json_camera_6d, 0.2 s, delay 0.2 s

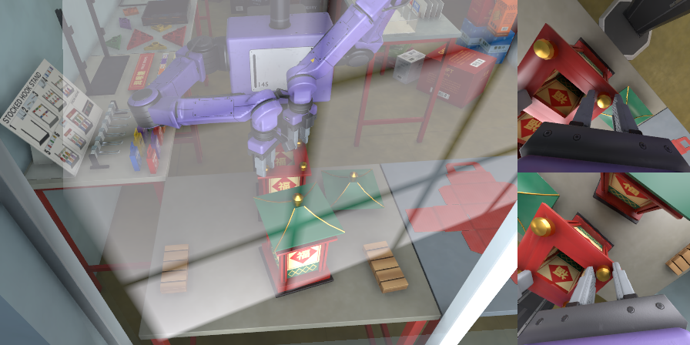R 19 -14 1113, 3 72 69, -56 59 -58, 33. L 123 -97 1193, 4 72 69, 79 -44 43, 34. Base. Camera 971, -4 -72 -69
{"right": {"position": [0.019, -0.014, 1.113], "rotation": [0.824, 0.373, -0.426, -0.565, 0.587, -0.580], "gripper": 0.033}, "left": {"position": [0.123, -0.097, 1.193], "rotation": [-0.614, -0.528, 0.586, 0.788, -0.444, 0.426], "gripper": 0.034}, "base": [0.000, 0.000, 0.000]}

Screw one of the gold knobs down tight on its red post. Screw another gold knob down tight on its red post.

{"right": {"position": [0.019, -0.014, 1.113], "rotation": [0.028, 0.695, -0.719, -0.999, 0.047, 0.006], "gripper": 0.000}, "left": {"position": [0.123, -0.097, 1.194], "rotation": [0.281, -0.671, 0.687, 0.959, 0.172, -0.225], "gripper": 0.000}, "base": [0.000, 0.000, 0.000]}
